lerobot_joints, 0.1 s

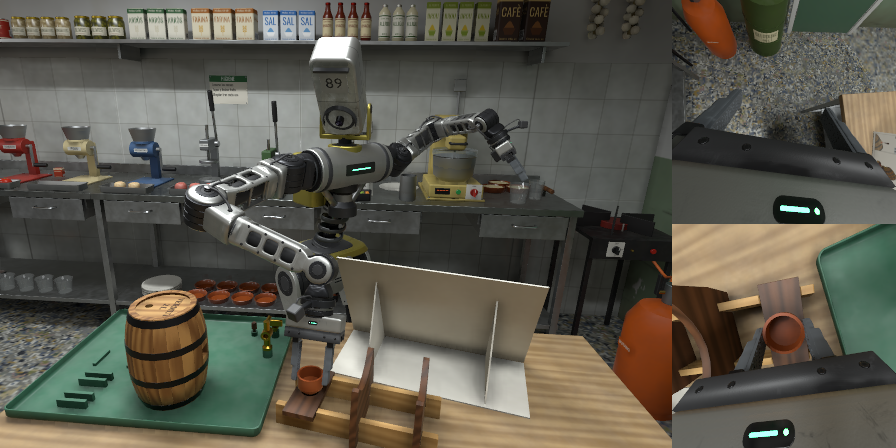R joints 74 74 -95 103 -120 71 92, 430 -442 877, 19 -28 -94, -82 -57 1, 51. L joints 46 111 -27 123 -96 74 52, 375 473 1167, 55 29 -78, 46 -89 0, 110. Torso joints 442. Base. Camera 987 -884 1403, -71 64 -29, 67 75 2
{"right_j1.pos": 74.2, "right_j2.pos": 74.3, "right_j3.pos": -94.7, "right_j4.pos": 102.7, "right_j5.pos": -119.5, "right_j6.pos": 71.5, "right_j7.pos": 92.0, "right_grip.pos": 46, "left_j1.pos": 46.3, "left_j2.pos": 111.1, "left_j3.pos": -27.1, "left_j4.pos": 123.0, "left_j5.pos": -95.5, "left_j6.pos": 74.2, "left_j7.pos": 51.6, "left_grip.pos": 100, "t1.pos": 442.3, "forward.pos": 0.0, "left.pos": 0.0, "turn_left.pos": 0.0}

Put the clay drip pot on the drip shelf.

{"right_j1.pos": 73.4, "right_j2.pos": 73.9, "right_j3.pos": -94.9, "right_j4.pos": 102.2, "right_j5.pos": -120.0, "right_j6.pos": 70.6, "right_j7.pos": 92.3, "right_grip.pos": 37, "left_j1.pos": 46.3, "left_j2.pos": 111.1, "left_j3.pos": -27.1, "left_j4.pos": 123.0, "left_j5.pos": -95.6, "left_j6.pos": 74.2, "left_j7.pos": 51.6, "left_grip.pos": 100, "t1.pos": 442.3, "forward.pos": -0.1, "left.pos": 0.0, "turn_left.pos": 0.0}
